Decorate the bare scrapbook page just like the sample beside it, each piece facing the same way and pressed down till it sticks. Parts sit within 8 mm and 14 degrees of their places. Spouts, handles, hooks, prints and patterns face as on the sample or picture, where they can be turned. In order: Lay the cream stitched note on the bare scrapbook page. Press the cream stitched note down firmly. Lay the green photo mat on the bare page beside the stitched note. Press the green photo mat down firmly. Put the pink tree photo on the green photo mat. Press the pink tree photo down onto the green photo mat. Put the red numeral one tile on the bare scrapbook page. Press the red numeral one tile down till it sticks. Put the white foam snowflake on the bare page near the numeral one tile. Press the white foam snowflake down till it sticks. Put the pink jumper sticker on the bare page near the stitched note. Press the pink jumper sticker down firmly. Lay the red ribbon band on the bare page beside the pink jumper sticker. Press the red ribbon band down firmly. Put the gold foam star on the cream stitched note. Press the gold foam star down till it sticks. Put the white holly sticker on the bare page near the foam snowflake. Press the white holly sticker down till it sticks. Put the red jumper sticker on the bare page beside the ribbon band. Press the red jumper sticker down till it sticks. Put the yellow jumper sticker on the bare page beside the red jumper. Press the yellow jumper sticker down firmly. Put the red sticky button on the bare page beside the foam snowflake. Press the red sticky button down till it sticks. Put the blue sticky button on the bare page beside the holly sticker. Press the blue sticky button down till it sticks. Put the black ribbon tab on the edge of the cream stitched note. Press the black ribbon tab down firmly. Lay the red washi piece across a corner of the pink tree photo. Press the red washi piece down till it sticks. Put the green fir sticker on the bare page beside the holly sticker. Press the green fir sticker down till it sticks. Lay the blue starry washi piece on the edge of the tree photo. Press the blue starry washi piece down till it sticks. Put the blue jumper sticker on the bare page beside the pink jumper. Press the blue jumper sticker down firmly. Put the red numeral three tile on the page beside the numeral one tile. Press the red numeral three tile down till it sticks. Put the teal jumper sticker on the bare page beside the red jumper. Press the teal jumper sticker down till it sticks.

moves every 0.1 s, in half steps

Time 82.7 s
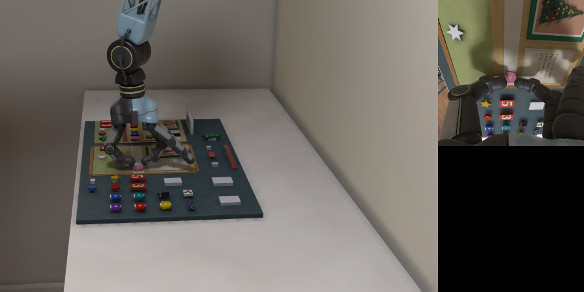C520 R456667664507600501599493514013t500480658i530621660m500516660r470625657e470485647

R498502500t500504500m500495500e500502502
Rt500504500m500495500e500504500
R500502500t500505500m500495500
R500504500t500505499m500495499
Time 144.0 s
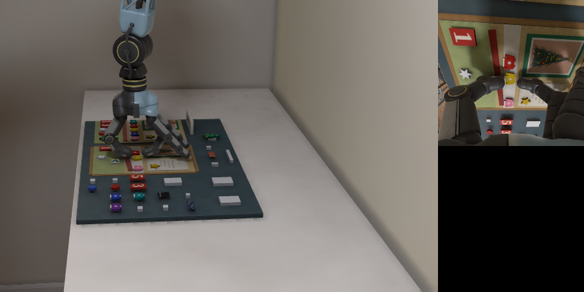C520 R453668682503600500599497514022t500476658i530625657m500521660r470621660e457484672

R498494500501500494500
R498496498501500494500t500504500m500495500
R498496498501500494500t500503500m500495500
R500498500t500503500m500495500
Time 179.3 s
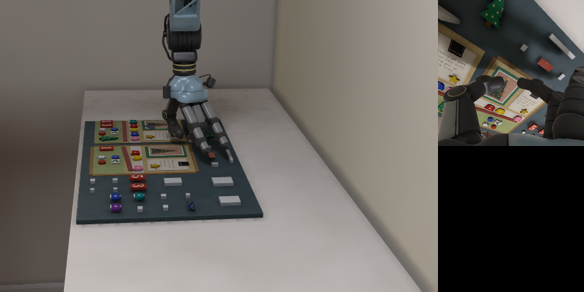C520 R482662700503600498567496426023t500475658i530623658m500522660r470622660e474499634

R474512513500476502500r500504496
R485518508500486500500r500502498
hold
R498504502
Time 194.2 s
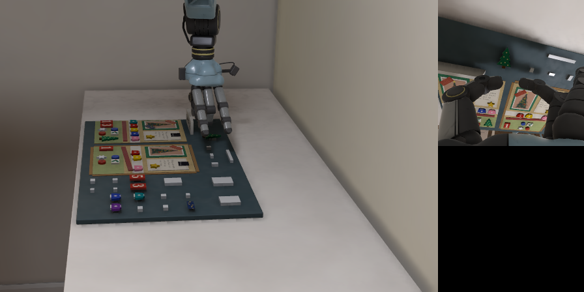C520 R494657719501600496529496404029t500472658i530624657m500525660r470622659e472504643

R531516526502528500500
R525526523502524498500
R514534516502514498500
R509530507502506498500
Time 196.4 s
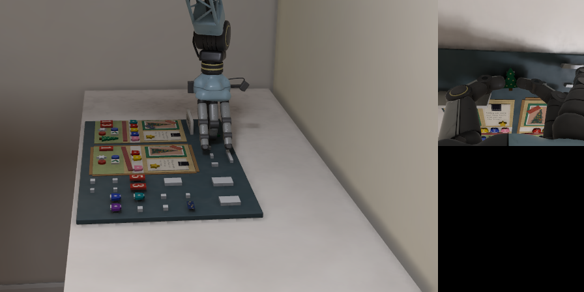C520 R499667723500600497514497401021t500477658i530624657m500521660r470621660e469517648

Rt500500499i500496503m500498499r500501499
Ri500495504
Ri500496503
Ri500498502r500502498
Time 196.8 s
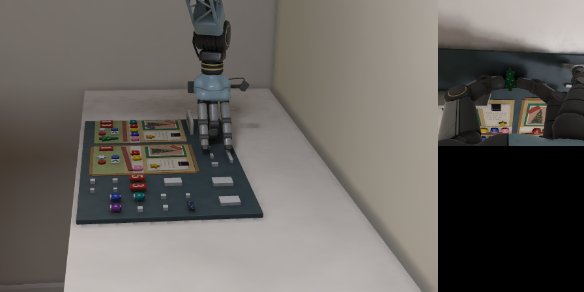C520 R499667723500600497514497401021t500476658i530620660m500520660r470619662e469517648

hold
Ri500499501r500502498
R500496500
R500490500i500499501
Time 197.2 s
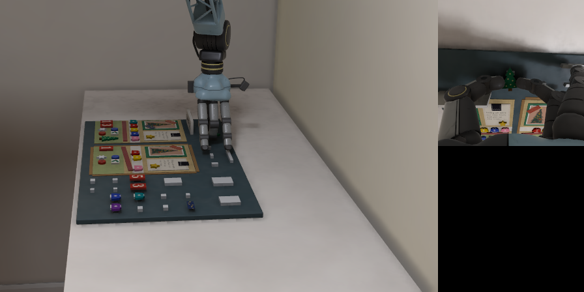C520 R499667723500600497514497401021t500476658i530618662m500520660r470616664e469517648

R498478498
R493468493
R475462477
R457462456
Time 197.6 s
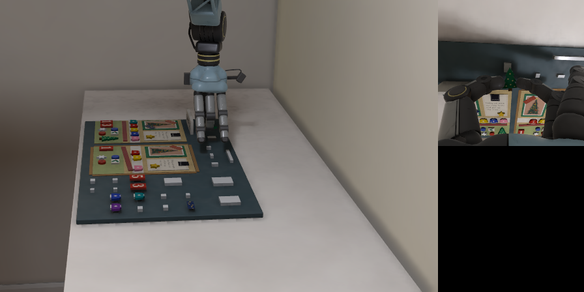C520 R497661721501600497514497401021t500476658i530618663m500520660r470616664e471509646

R441474440
R428490431
R424500426
R424500426e499446494
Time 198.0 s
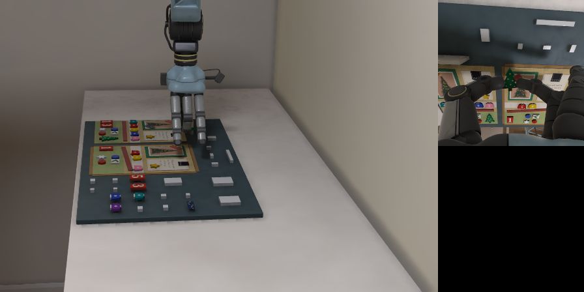C520 R480658705501600498514498401021t500476658i530618663m500520660r470616664e473496640

R424498428e496448500
R424498428e496458500
R424500426e496464501
R425502424e496470501
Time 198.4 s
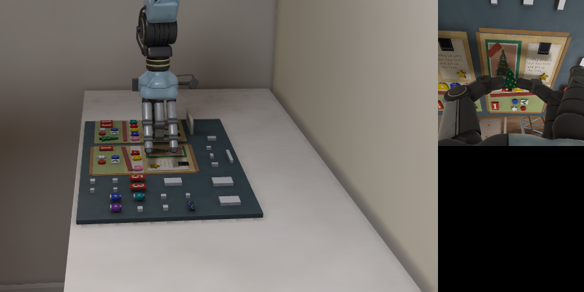C520 R464658689501600498514498401021t500476658i530618663m500520660r470616664e472485641

R424500426e499480494
R422500426e507494473
R424500426e514508453
R426504428e517518444
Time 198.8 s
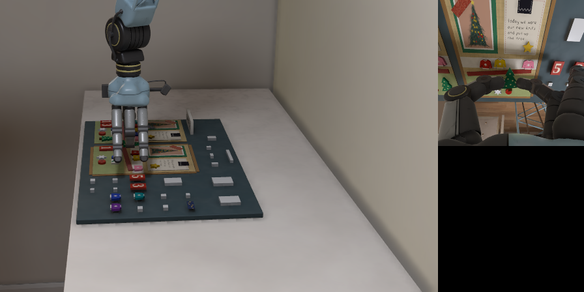C520 R447658673501600498514497401021t500476658i530618663m500520660r470616664e473484635

R434518433e517536444
R444530447e514552455
R466536468e510550471
R484536486e505540489
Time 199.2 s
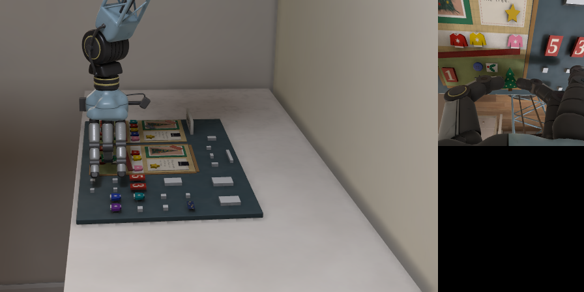C520 R437664663501600497514497401021t500476658i530618663m500520660r470616664e476493625

R497522496e502522496
Re500506500
R500500498
hold
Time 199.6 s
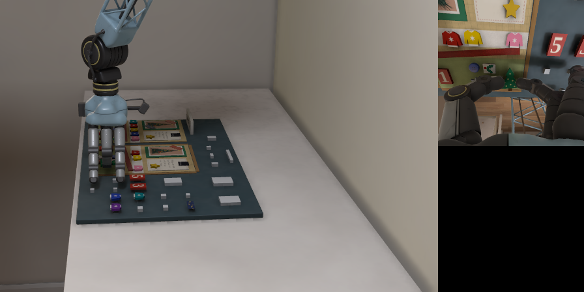C520 R437666663501600497514497401021t500476658i530618663m500520660r470616664e476496624

hold
hold
R502506500
R506512501500498500500
R506514501
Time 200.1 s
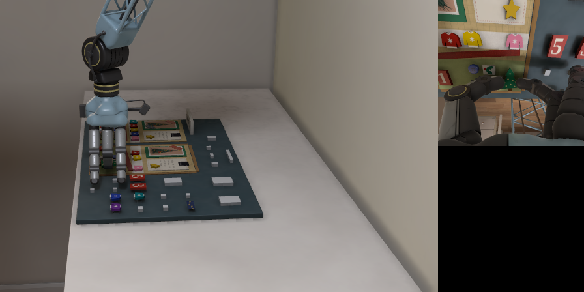C520 R438667663501600497514497401021t500476658i530618663m500520660r470616664e476497625

R502512500r500504497
Rm500499500r500501499
Rt500499500m500501500r500499500
Rr500499501
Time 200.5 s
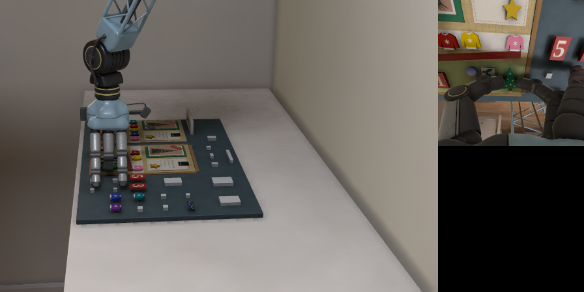C520 R438669663500600497515497401021t500476658i530618663m500520660r470615665e476499625

Rt500498500m500502500
Rt500498500m500502500r500504497
Ri500503497m500503500r500507495
Ri500505496r500507494
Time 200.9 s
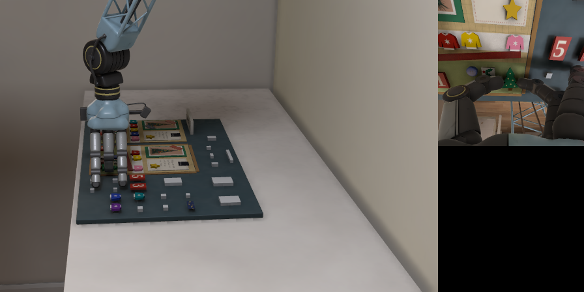C520 R438669663501600497515497401025t500474658i530618662m500522660r470617664e476499625

Ri500505495r500507494
Ri500504497
Rr500503497
Ri500504496
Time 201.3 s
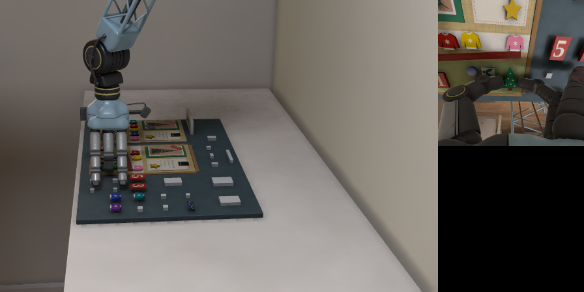C520 R438669663501600497515497401027t500473658i530622660m500524660r470623658e476499625

Ri500503497
Ri500503497r500501499
R500496500
R500490500498500500500t500502500i500503497m500498500
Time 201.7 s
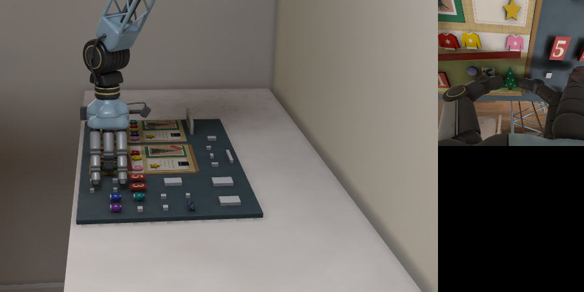C520 R438669663501600497515497401027t500473658i530622659m500524660r470624657e476498625

R496490500496500500500t500505500m500495500
R492494499494500499500t500505500
R492496501494500499500t500504500m500495500
R494494501494500499500t500503500m500495500
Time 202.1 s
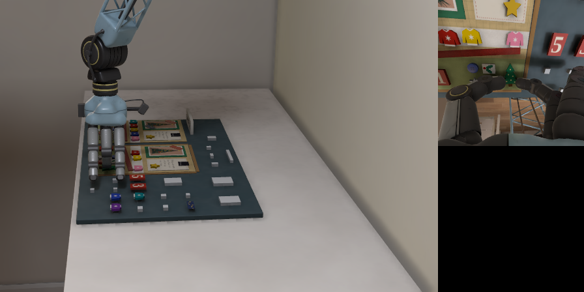C520 R437667663501600494515494401018t500478658i530621660m500519660r470624657e475496629

R496498500t500503500m500495500
Rt500503500m500495500
R500502500t500504500m500495500
R500502500t500504500m500495500
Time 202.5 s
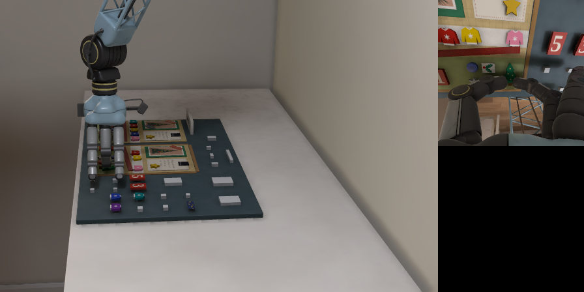C520 R436667663501600492515492401007t500481658i530621660m500512660r470624657e475496631

Rt500505500m500495500
R500502500t500505500m500495500
R500504500t500505500
Rt500505500
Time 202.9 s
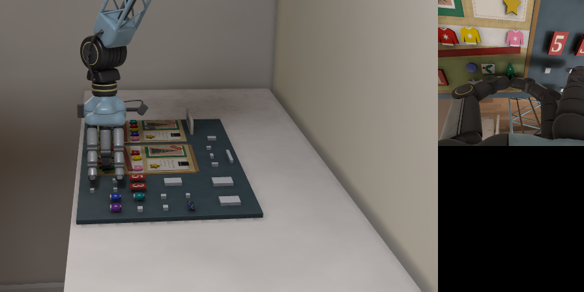C520 R436668663501600492515492401000t500486659i530621660m500508660r470624657e475497631

R500502500t500505499
R500504500t500501499i500503497m500498499r500499501
R500508500i500502498r500498502
R498510500r500497503
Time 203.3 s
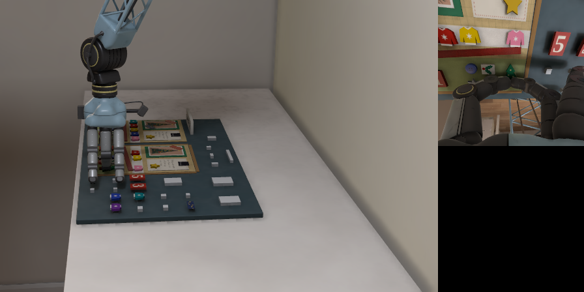C520 R436669663501600492515492401000t500488658i530620661m500508660r470623658e475498631

R498512500i500502498
R498516500r500498502
R500516500
Rr500500499
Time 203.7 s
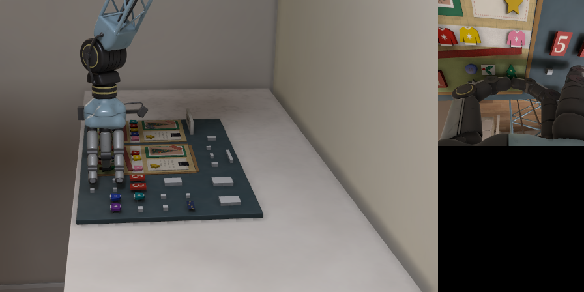C520 R436669663501600493515493401000t500489656i530619662m500508659r470621660e475498631

hold
hold
R498498498t500498502i500505496m500500501r500503497
R500484496t500490503m500509502r500506495
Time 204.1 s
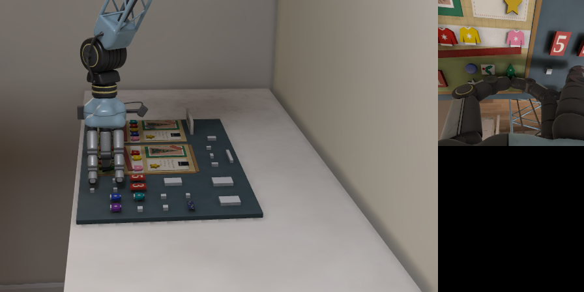C520 R436669663501600493515492401000t500488657i530619662m500508660r470617664e475498631

R512474485t500484502i500505496m500518501r500507494
R530468471t500483500i500504496m500520500r500507494
R550476452502500500500
R564486437r500504496e508462438
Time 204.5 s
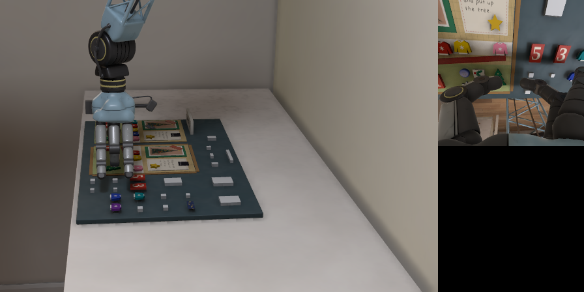C520 R444663655501600493515493401034t500471658i530624657m500528660r470623659e476490626

R573494428502500500500r500502498e505468440
R574498426502500500500r500502498e502472450
R576500427502500500500r500504496
R576500427502502500500r500504496
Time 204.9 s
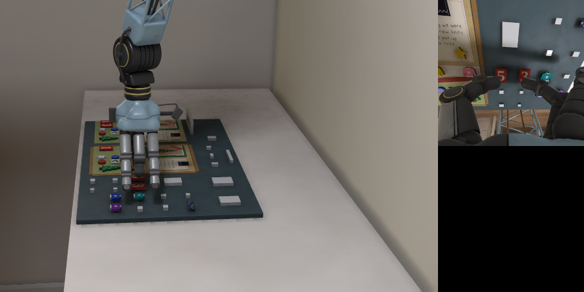C520 R458662641501600495515495401038t500469657i530625657m500530660r470622659e476484614

R576500427
R574500426502500500500
R573500428
R576500427502500500500
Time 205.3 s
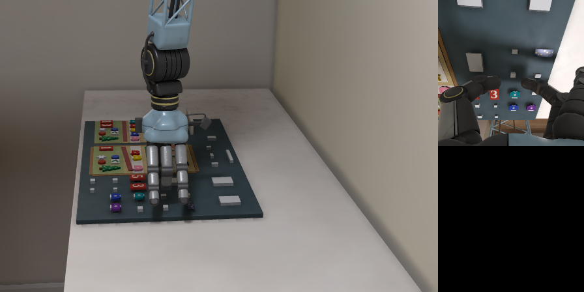C520 R477662623500600497514497401038t500469658i530625657m500530660r470622659e476479611

R571502432
R564504439
R546510455500500498500
R528512471
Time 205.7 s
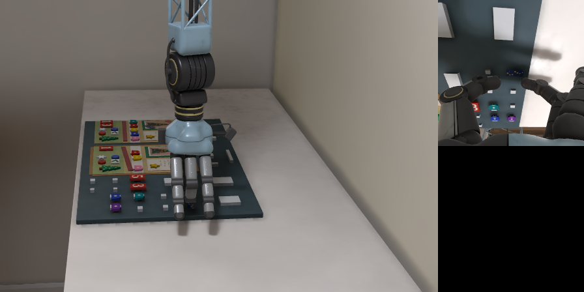C520 R489664612500600498514498401038t500469658i530625657m500530660r470622659e475480617

R512508483
R506502497
hold
hold
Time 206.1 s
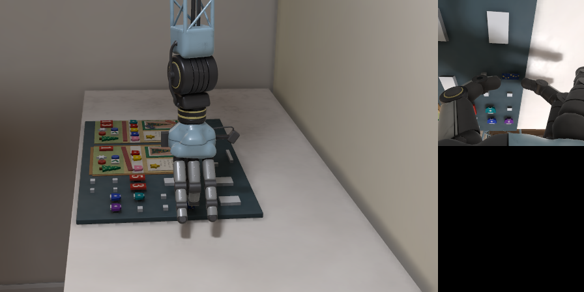C520 R490665611501600498514498401038t500469658i530625657m500530660r470622659e476481617

R498508498
R498518500
R498522502
R498518502
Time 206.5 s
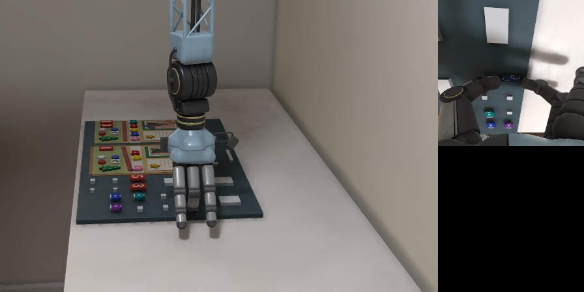C520 R489668611501600498514498401038t500469658i530625657m500530660r470622659e476484616

R500510500
hold
hold
Rt500502500m500498500r500503497
Rt500505500m500495500
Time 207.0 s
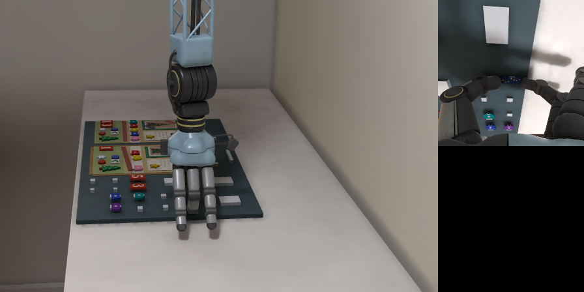C520 R490669611501600498514498401036t500469657i530625657m500529660r470622660e476485616

hold
Rm500495500r500503497
Rt500498500m500499500
Rt500499500i500497502m500498499r500502498
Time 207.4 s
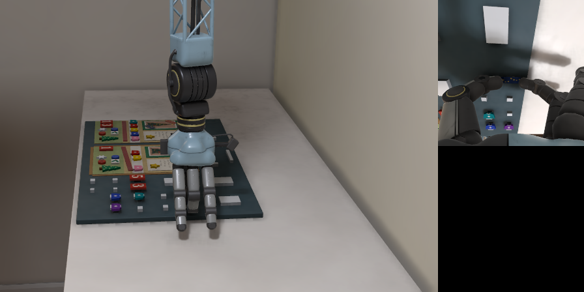C520 R490669611501600498514498401030t500472658i530624657m500525660r470621660e476485616

Ri500495505r500501499
Rt500501500m500498499r500500499
Ri500495505m500498500r500500499
Rt500503500i500503497m500498501r500506495
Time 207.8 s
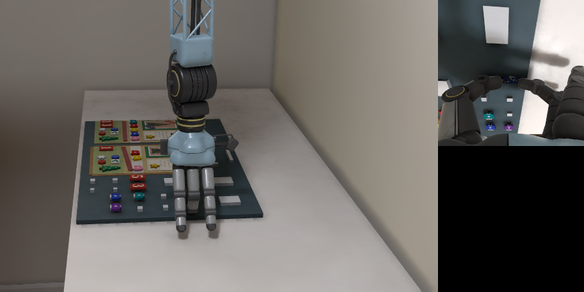C520 R490669611501600498514498401028t500472658i530620661m500523659r470617664e476485616

Rt500501500m500499500
Rt500501500m500499500
hold
Rt500502499i500498501m500497499r500500499
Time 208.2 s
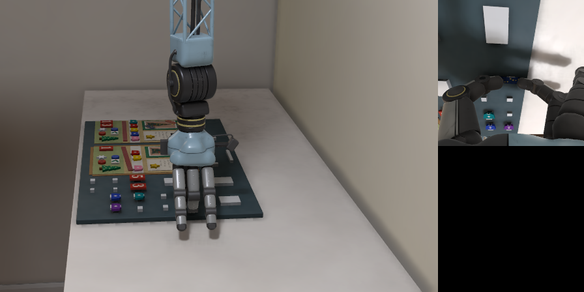C520 R490669611501600498514498401025t500473658i530624657m500522660r470624658e476485616

Rt500501500i500501500m500499500r500501499
hold
Rt500502499i500497503m500498499r500501499
Ri500493506m500497499r500497502
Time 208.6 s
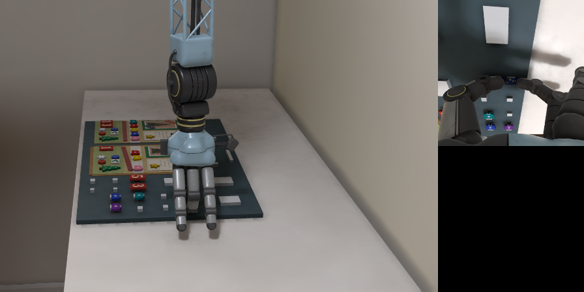C520 R490669611501600498514498401022t500475657i530622659m500520659r470621660e476485616

Rt500502500i500501499m500501501r500503497
R500496500i500502498m500499500r500504496
R500492500498500502500t500501500i500498501r500504497
R500480504i500494505m500499500r500501499
